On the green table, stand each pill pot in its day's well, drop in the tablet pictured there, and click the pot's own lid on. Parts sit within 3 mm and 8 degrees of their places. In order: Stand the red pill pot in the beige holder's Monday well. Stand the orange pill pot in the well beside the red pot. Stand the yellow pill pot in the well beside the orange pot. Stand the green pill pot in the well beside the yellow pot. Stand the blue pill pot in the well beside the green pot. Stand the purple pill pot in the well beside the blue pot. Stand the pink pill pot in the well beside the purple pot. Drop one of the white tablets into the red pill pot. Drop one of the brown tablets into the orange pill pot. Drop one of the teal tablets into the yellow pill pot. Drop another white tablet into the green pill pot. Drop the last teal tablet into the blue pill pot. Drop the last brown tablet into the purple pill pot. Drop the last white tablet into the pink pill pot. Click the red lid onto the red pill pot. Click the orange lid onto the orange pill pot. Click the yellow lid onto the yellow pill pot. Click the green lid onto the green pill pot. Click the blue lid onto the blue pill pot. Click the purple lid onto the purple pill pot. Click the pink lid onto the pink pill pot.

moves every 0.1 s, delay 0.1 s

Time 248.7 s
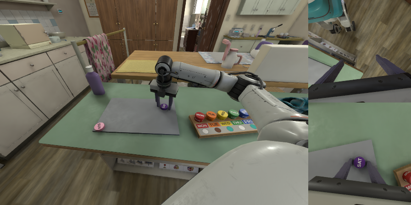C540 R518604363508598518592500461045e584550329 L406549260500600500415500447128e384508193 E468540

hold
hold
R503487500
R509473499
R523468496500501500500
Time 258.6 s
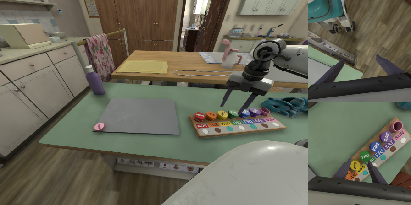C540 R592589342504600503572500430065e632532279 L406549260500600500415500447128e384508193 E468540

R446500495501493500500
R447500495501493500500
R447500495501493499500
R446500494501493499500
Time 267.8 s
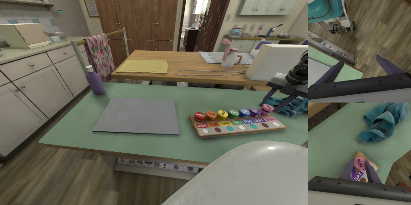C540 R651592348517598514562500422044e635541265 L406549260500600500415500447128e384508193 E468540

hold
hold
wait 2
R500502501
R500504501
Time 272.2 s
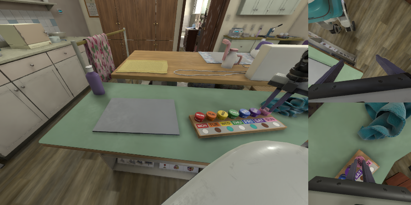C540 R651594348500600500562500422019e633539276 L406549260500600500415500447128e384508193 E468540

R500509498
R500512498
R500514498
R500516497
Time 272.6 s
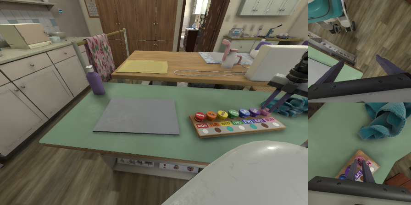C540 R651594348501600502562501422019e634539275 L406549260500600500415500447128e385509194 E468540

R500519497
R500521497
R500522496
R500525496
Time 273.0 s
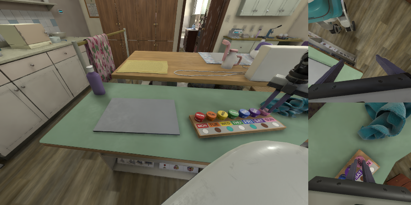C540 R651595349501600503562501422019e635539275 L406550260501600500415501447128e385509194 E468540

R502504502499500501500 L503499503
R502504501498500501500
hold
R500504499
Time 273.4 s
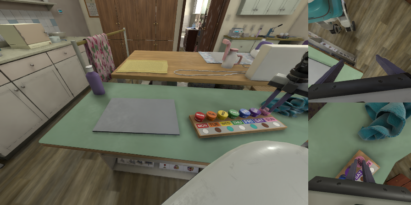C540 R651594348501600502562501422019e634539274 L406549260500600500415500447128e384508193 E468540

hold
hold
R501491499498500501500
R501476499
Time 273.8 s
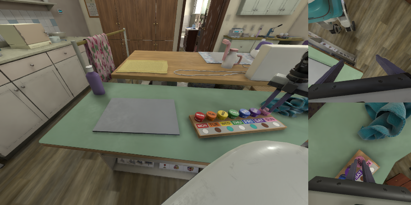C540 R651594348501600501562500422019e633538275 L406549260500600500415500447128e384508193 E468540

R499461500e497489508
R497452497500500500540e497483505
R492454493500500500540e499480502
R488463489499500500540e500480495
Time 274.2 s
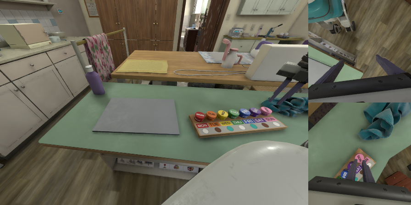C540 R650576347500600500562500422019e633532277 L406549260500600500415500447128e384508193 E468540

R483478484500500500540e502479481
R480491480500500500540e503482473
R482496483500500500540e502485477
R487500488500500501530e500486483
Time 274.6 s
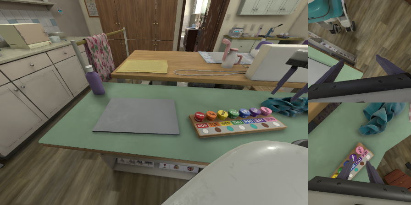C540 R643568340501600500562500422059e633524268 L406549260500600500415500447128e384508193 E468540

R494502493
R498500498
hold
hold
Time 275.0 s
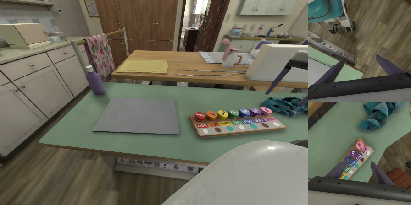C540 R640568337500600500562500422089e633522265 L406549260500600500415500447128e384508193 E468540

R500501500
hold
hold
hold
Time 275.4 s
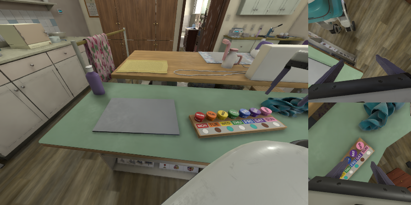C540 R640568337500600500562500422089e633522265 L406549260500600500415500447128e384508193 E468540

hold
hold
hold
hold
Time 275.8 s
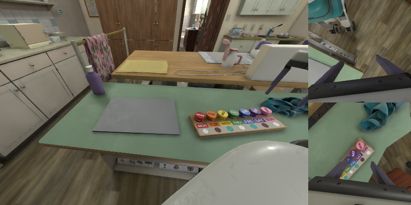C540 R640568337500600500562500422089e633522265 L406549260500600500415500447128e384508193 E468540

done
